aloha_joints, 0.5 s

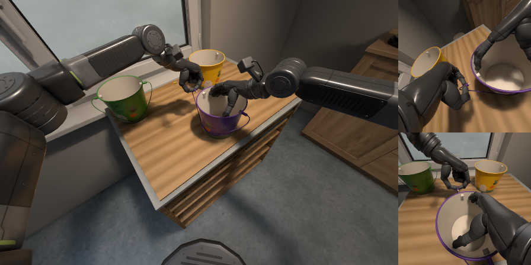R joints 113 32 -96 91 94 -37 50, 611 22 121, -21 54 -81, 93 36 0, 96, tips 12 -13 121, 21 122 113, 5 120 115, -12 123 111, -28 116 93. L joints 114 31 -92 67 108 -58 -5, 689 111 127, -13 -14 -98, -76 64 0, 0, tips 18 -37 106, 19 -53 108, 7 -45 62, -10 -44 56, -22 -42 51. Torso joints 106. Base. Head 9 34. Camera 230 13 461, 61 12 -78, 14 -99 -4
[1.985, 0.546, -1.598, 1.162, 1.886, -1.013, -0.079, 0.00, 0.018, -0.037, 0.106, 0.019, -0.053, 0.108, 0.007, -0.045, 0.062, -0.010, -0.044, 0.056, -0.022, -0.042, 0.051, 1.967, 0.560, -1.678, 1.593, 1.641, -0.649, 0.880, 1.00, 0.012, -0.013, 0.121, 0.021, 0.122, 0.113, 0.005, 0.120, 0.115, -0.012, 0.123, 0.111, -0.028, 0.116, 0.093, 0.106, 0.000, 0.000, 0.000, 0.149, 0.601]

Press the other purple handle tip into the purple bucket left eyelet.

[1.985, 0.499, -1.600, 1.106, 1.872, -1.011, -0.071, 0.01, 0.018, -0.047, 0.102, 0.023, -0.039, 0.094, 0.007, -0.045, 0.062, -0.010, -0.044, 0.054, -0.022, -0.042, 0.050, 1.968, 0.557, -1.682, 1.592, 1.637, -0.653, 0.882, 1.00, 0.015, -0.029, 0.113, 0.021, 0.123, 0.112, 0.004, 0.125, 0.113, -0.013, 0.126, 0.109, -0.030, 0.121, 0.088, 0.106, 0.000, 0.000, 0.000, 0.149, 0.601]
